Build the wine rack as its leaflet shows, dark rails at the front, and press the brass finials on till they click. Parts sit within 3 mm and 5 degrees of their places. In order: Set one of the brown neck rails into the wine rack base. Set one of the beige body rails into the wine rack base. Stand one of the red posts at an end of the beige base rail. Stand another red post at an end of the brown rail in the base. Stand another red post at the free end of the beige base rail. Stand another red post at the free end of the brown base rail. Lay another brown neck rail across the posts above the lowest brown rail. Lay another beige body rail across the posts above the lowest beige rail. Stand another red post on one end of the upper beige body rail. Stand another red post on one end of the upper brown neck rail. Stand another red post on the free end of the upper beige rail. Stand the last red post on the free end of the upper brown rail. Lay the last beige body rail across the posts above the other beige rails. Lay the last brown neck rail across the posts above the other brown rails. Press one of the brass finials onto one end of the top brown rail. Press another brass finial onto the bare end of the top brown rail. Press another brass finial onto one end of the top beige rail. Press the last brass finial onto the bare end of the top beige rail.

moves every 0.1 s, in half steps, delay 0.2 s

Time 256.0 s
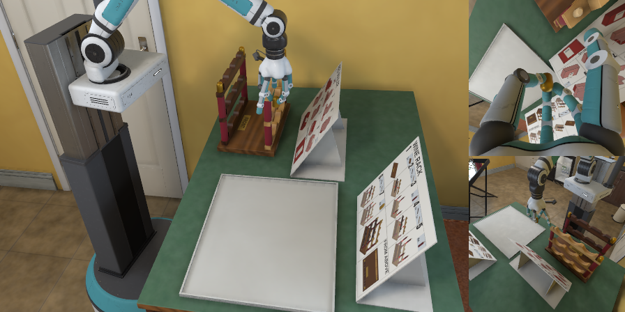C537 R524681576500600499594499467017t500484645i589471645m509514646r490514646l408470644e436569592

R478472582500506502500
R485488563
R489502539502502500500
R494504517
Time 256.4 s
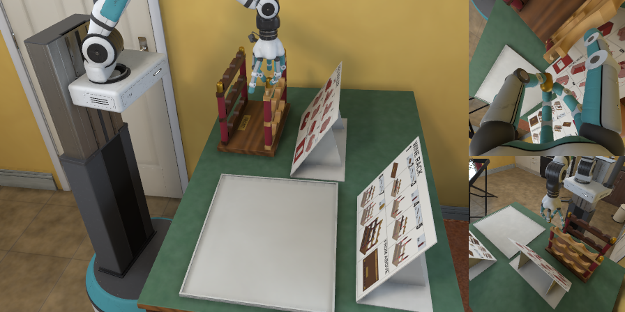C537 R520675596499600498592500462017t500484645i589471645m509514646r490514646l408470644e430564600

hold
hold
hold
R494500499497500492500
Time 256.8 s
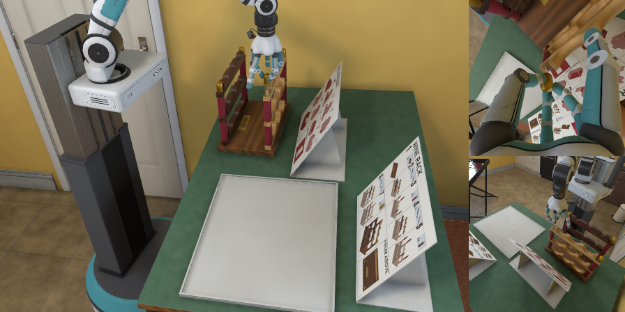C537 R519675602499600499592500461017t500484645i589471645m509514646r490514646l408470644e430564601

R492504501493500487500
R492506501495500491500
R496510500498500496500t500530476r519476477l501500500
R498518498
